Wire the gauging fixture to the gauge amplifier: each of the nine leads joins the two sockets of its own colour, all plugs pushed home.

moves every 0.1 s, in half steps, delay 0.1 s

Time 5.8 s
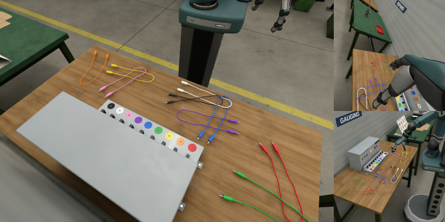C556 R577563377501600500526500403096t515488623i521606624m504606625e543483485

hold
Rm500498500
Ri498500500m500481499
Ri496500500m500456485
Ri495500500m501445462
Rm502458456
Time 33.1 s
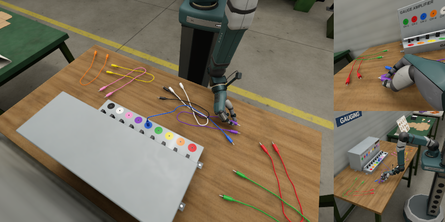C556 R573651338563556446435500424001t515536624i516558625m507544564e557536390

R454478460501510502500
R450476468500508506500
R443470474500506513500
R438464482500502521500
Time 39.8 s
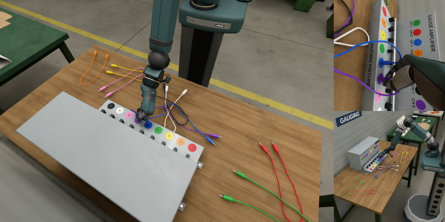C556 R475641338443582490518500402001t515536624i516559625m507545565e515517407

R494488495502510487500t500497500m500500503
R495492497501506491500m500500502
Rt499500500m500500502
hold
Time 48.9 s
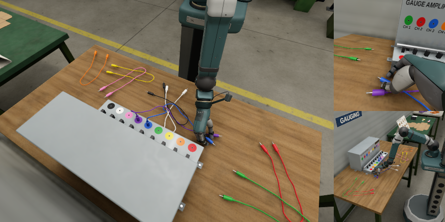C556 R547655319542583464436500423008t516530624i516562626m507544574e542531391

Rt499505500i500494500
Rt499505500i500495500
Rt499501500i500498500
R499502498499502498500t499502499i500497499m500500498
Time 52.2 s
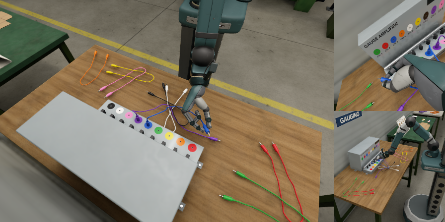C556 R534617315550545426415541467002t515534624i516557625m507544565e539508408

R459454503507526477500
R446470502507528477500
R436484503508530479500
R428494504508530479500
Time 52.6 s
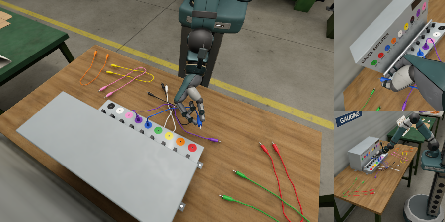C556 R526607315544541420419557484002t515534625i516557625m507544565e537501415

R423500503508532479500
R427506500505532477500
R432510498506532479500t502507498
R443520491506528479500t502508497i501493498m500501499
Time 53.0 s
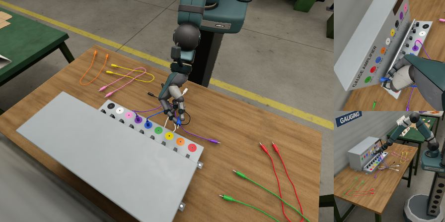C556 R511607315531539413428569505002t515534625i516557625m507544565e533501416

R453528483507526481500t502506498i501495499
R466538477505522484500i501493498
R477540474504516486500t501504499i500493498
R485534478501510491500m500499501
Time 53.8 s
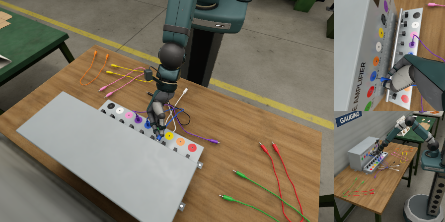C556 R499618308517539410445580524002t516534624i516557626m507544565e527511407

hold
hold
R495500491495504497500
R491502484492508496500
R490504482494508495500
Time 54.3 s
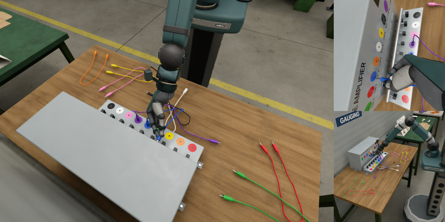C556 R498617307517538409446581524002t516534624i516557625m507544565e527511407

R492502488
R493498492
R496498493
hold
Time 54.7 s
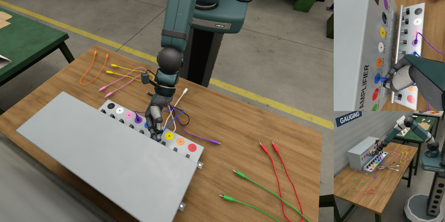C556 R497618305514535408448582523002t516534624i516557626m507544565e526513405

hold
Rt502506498i501494498
R497500499t502505498i501495498
hold
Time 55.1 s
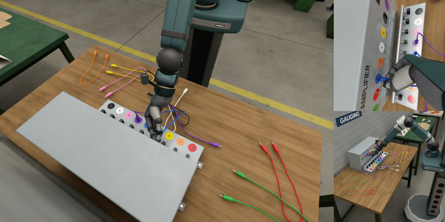C556 R496618304514535408448582523002t516534624i516557625m507544565e526514405

Rt501505499
R499500498t501508498i501492498
R498500494t502512497i502487496m500501499
R495498491t502515496i502485495m500501498
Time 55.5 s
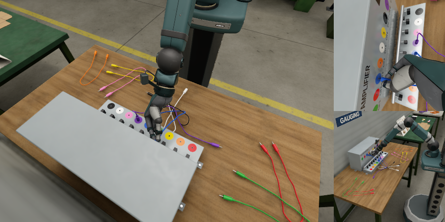C556 R496618304514535408448582523002t516534624i516557625m507544565e526514405

R494498487t503516494i503483493
R494498487t503517494i503482493
R494498489t504516494
Rm500500499
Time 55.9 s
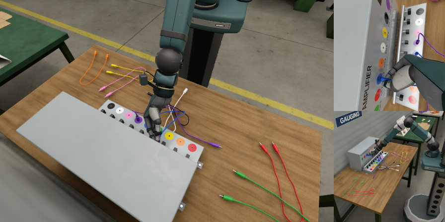C556 R496617303514535408448582524000t515536624i516557625m507545564e526514405

hold
hold
R503502497494508494500t503513495i503485494
R507504502488516489500t501506498i501493498
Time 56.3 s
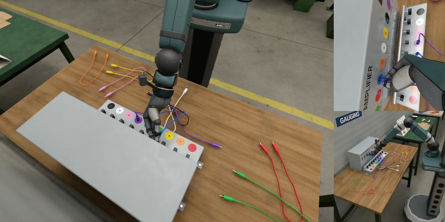C556 R495617303514536408448582524000t515536624i516557626m507545563e526515405

R509506503485520486500t500499500i500501500
R510506505484520484500t500498500i500502500
R511506507484520484500i500502500
R511506507485516486500
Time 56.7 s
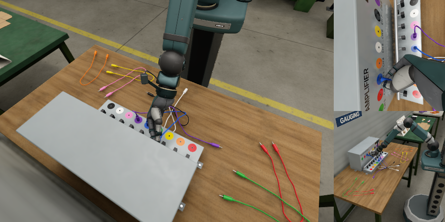C556 R496618303505526403459589521003t516534624i516559626m507545563e527515404

R508504504491510490500
hold
Rt499501500
Rt499499501i500494500m499499512
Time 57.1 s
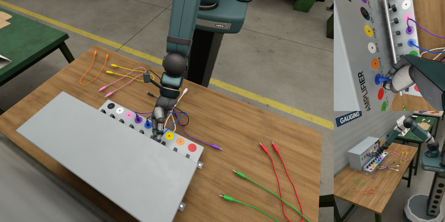C556 R498619304499519402467593518005t516533624i516560626m507545563e527515404

hold
Rt499500500i500496499
Rt500514496i502488495m500500501
Rt502526490i504477489m500500497
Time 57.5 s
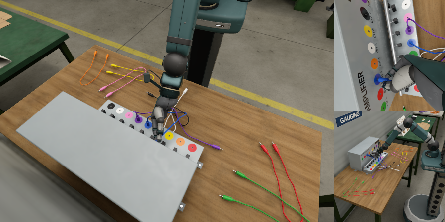C556 R498619304499519402467593518004t516531625i516557626m506544574e527515404

Rt503534484i506469483
R500498500m500500497
R497496497t503532485i505468482m500500497
R496494495m500500497
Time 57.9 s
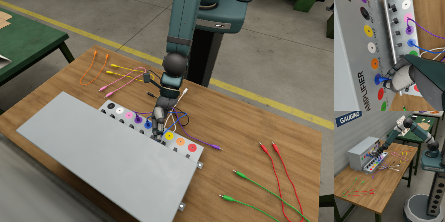C556 R498619304499519402467593518000t516535624i517556626m506544571e527515404

R494492489t504531485m500500497
R491490486
R490490482498502501500m500500497
R490490480
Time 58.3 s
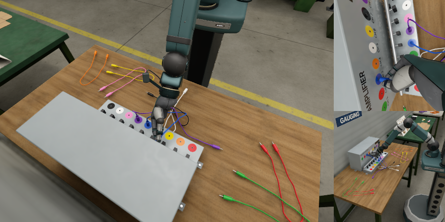C556 R497618303499520402467593519000t515535624i516556626m506544568e527515404

R491490478
R490490476t505530486m500500497
R492494475496500501500
R492496473
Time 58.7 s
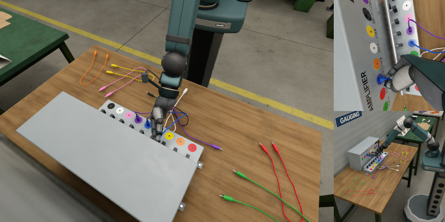C556 R497618303499520402468593520000t514536623i516557626m506544565e527515404

hold
hold
hold
hold
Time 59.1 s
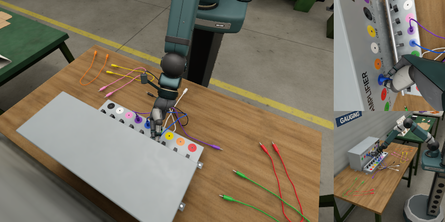C556 R496618302498520402468593519000t514536623i516557626m506544563e527516403

R497498490t503523491i505474488m500501500
R497500499t501508498i501491497m500501500
R497500499t500499500i500501500m500499500
R497498499t500498500i500503500m500499500
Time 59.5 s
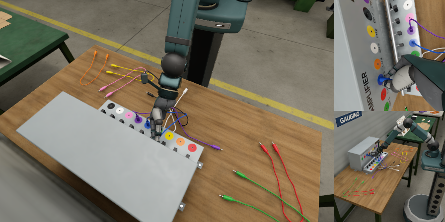C556 R496618302498519402468593519001t514535624i516557626m506545563e527515403

R497498505t500496500i500505500
R495494516500502500500t501498500i500502500m500500502
R495490531t500492500i499508499
R497484543500502500500t500493500m500499507
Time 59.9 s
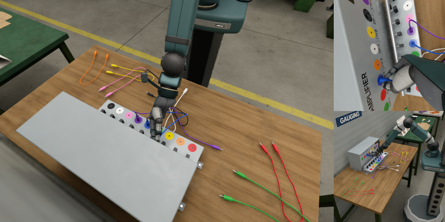C556 R496617304498519402467593518006t514532624i516562626m506544563e527514404

R506474553500502500500m500500505
R514466557t501497500
R519466553m500500502
R515472541m500500502
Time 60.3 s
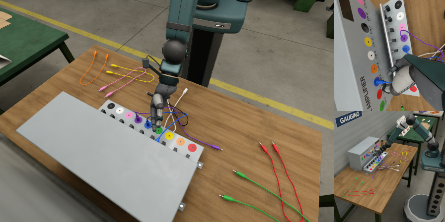C556 R497612314496519402468593519016t514525624i515569625m506543569e528507411

R509484522m500500502
Rm500500502
Rm500500502
Rm500500502
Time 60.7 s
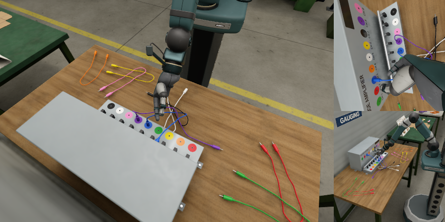C556 R499609320497519402468593519016t515525624i515569625m506543571e530502415

R498500501m500500502
R487500511499498504500m500501502
R471500522501498510500
R450500535503496516500
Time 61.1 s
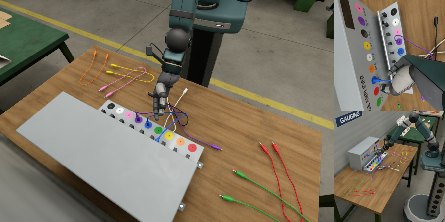C556 R498609320497519402467592519016t515525624i515569625m506543574e529502416

R435498546504496520500
R423498554503496524500
R416498558504496526500
R412500561507496527500
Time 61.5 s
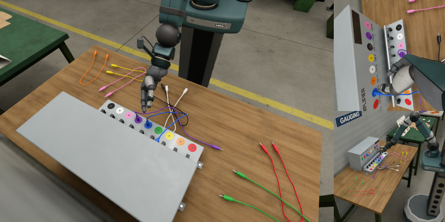C556 R488609327497520402456588520017t515525624i515569625m506544574e524501419

R411500564508498527500
R410498562510498526500
R412498561511498528500
R413498563513498527500
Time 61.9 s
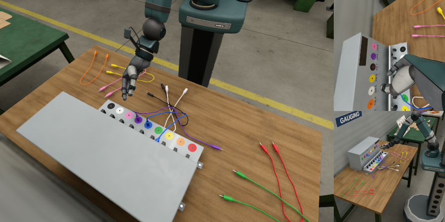C556 R468609341495525403438575523017t515525624i515569625m506544574e517500424

R413498563513498527500
R412500561514498525500
R416506560514498525500
R419518557516498524500
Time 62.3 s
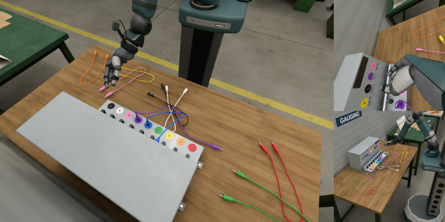C556 R451609354491533406424559528017t515525624i515569625m506544574e510501428

R426532553519496526500
R433550548519494526500
R439564545519494526500
R442574541520492523500
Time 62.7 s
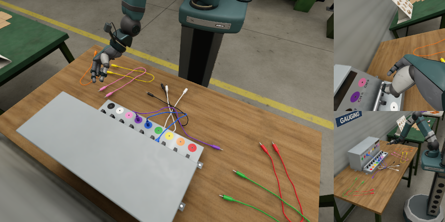C556 R436615364487543411414540532017t515525624i515569625m506544574e501506430

R443576539522492522500
R449576537522490522500
R458572532522490522500
R469566522520488523500
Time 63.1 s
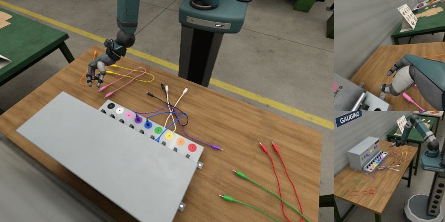C556 R425631372485554417407520531017t515525624i515569625m506544574e489519428

R480558515519488519500
R488546508516490516500
R495530504512492511500
R499516503
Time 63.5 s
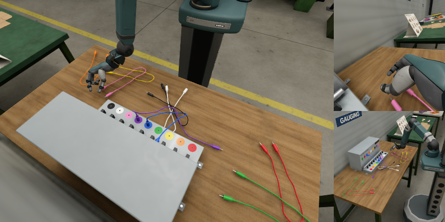C556 R420644375483562424403503524017t515525624i515569625m506544574e483530427

hold
R500500500500500500500
hold
R502500499
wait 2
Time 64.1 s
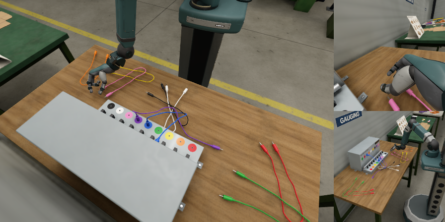C556 R420646375483564425403500522017t515525624i515569625m506544574e482532427

hold
R510504505498500501500t500501500i500498500m500500499
R522508510496500501500m500500498
R534514514494500502500i500499500m499500500
R541518516492502502500t500501500i500499500m500500499
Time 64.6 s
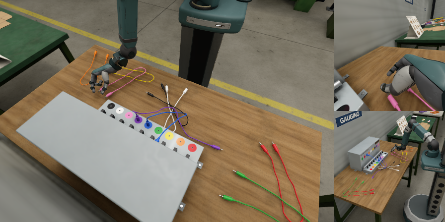C556 R423647377483562424403500522015t515525624i515568625m506544573e482532426

R543520518490502503500m500500501
R538522515490502503500t500499500i500501500m500500501
R526526509492502502500
R514528504
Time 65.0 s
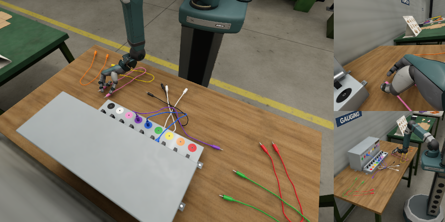C556 R431651380480557420403500524015t515526624i515568625m506543574e481536425

R504526501498500501500
R502520499
R506512494t500501500i500498500m500500499
R510502491500498500500t500503500i500496500m500500501
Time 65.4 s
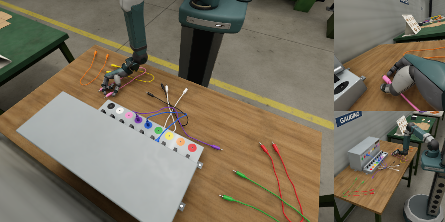C556 R432656380480556420403500524016t515525624i515569625m506544574e480541424

R507500489500498500500
R502500493t500503501m500500501
R499500503t500501500m500500499
R499500509500502500500i500498500m500500497
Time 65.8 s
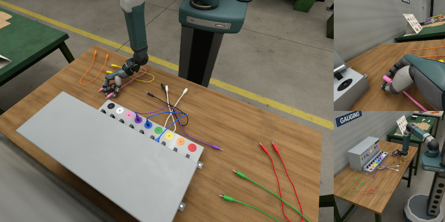C556 R433656379481556419403500523011t516528624i515565625m506543575e480542422

R499500509t499501500i500498500
Rm500500497
Ri500498500
Rt500502500
Ri500498500
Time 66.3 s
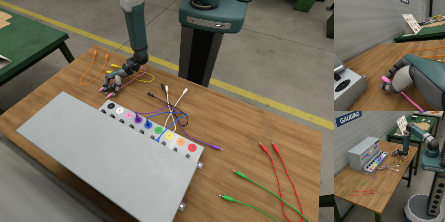C556 R433656380480556419403500523009t516529624i516563625m506543571e480542423

Rt500503500
Ri500498500
hold
Rt499502499i500497499
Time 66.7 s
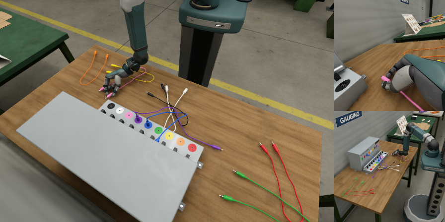C556 R433656380480556419403500523006t516531624i516561625m506543570e480542423

hold
hold
R500502500t500502500
R500504500i500499500
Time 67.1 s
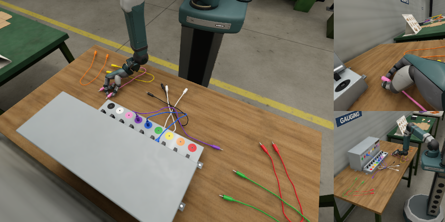C556 R433656380480556419403500523005t515532624i516560625m506543570e480542423

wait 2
Ri500498500
hold
Rt499505499i501495499
Rt500509497i502491497m500500498
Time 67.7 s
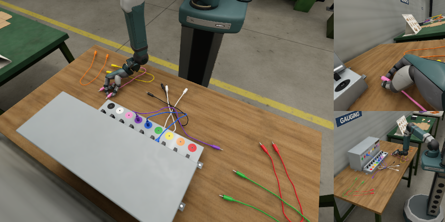C556 R433656380480556419403500523004t516532624i516560625m506543570e480542423

R499498498t500512496i502488496m500500497
R501488497m500500497
R505472494503498501500t500511497m500500497
R506456492507494502500t501506499i501493498m500500497
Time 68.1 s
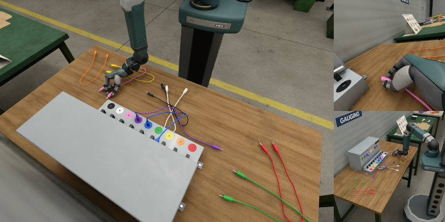C556 R433655380481556419403500523001t515535623i516558625m506544567e480541423

R507448489512490505500t501503500i500496499m500500497
R509442489518488509500m500501498
R508444487522484510500
R508448485524482511500t502505499i501494499m500501500
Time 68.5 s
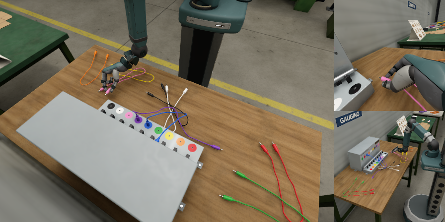C556 R434646378483562423402495517003t515534624i516559625m506544565e484530424

R510456484525482513500
R510462484525480513500
R510466484524480511500t501506499i501493498m500500501
R510468484524480511500
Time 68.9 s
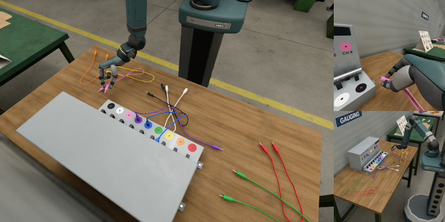C556 R436636375487575435401483500003t516534624i516558626m507545564e490520426

R510468484525480513500
R510468484525478513500
R510466484524478511500
R512468484524478511500
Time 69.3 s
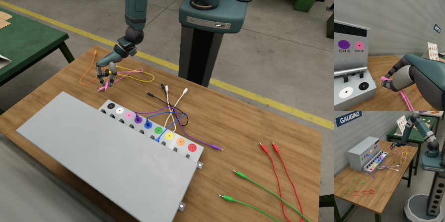C556 R438629373488584447405476482003t516534625i516558626m507545565e495513428

R510468484524478511500
R510470484523478514500
R512470484523478514500
R514470483523476514500
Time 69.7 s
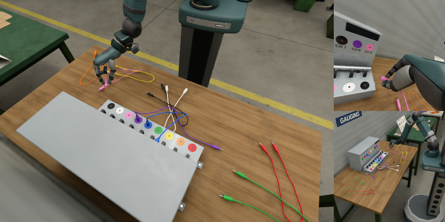C556 R440624371488591459410473466003t516534625i516558626m507545565e501506430

R513474481523476512500
R514480479523476512500
R517488476523474512500
R521494472523472514500
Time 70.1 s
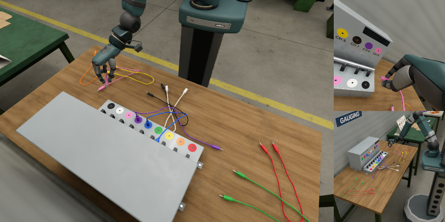C556 R443619367485595474422472444003t516534625i516558626m507545565e505502431

R524498471521472514500
R524498471521472514500
R524498471521472514500
R524500471521472512500
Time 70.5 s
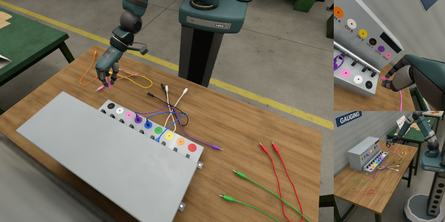C556 R447618362479597486438475426003t516534625i516558626m507545565e508502429

R524500471521472512500
R526500471519470515500
R527500473519470515500
R526500471519470515500
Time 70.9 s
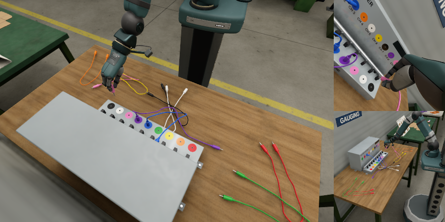C556 R452618357471595495457482412003t516534625i516558626m507545565e511502427

R524500471519470515500
R525502473519470515500
R525500473517470515500
R527500473517470515500
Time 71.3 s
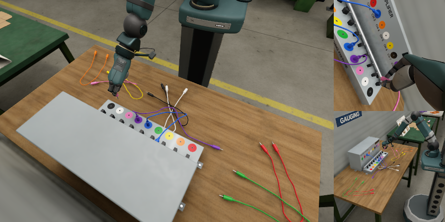C556 R456618351461592501479492403003t516534625i516558626m507545565e513502424

R526502475517470515500
R526502475517470515500
R524506476517470515500
R522514478517470514500
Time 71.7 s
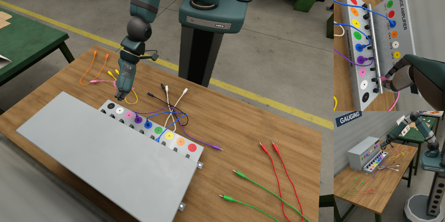C556 R461618346450587502501503400003t516534625i516558626m507545565e515503422

R518526484515472514500
R513540489515472514500
R508550493515476514500
R505556496512480511500
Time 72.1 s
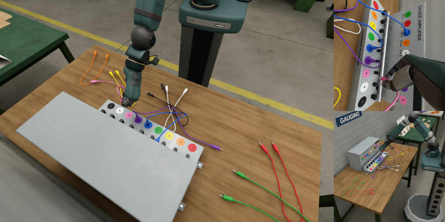C556 R464625343441581501520516403003t516534625i516558626m507545565e515506418

R502552499507486508500
R503540501504490505500
R503524501503494503500
hold
